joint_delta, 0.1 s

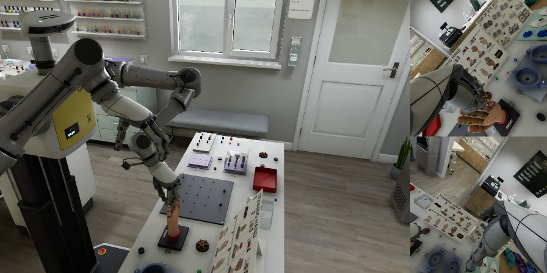R joints 70 75 -25 117 -100 102 -128, 515 -260 572, 0 0 -100, 100 0 0, 104, tips 9 -10 133, 25 112 135, 7 113 135, -11 113 131. L joints 87 27 -105 126 34 -78 111, 491 -71 234, 0 7 -100, -94 34 3, 6, tips 17 -39 134, 26 -58 135, 7 -63 135, -11 -45 62. Torso joints 883. Base. Camera 811 -812 951, -20 85 -49, 97 24 1

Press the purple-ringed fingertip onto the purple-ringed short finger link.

L491510495503474513498494t497492498i499502499m500505498r500500501 B500500500
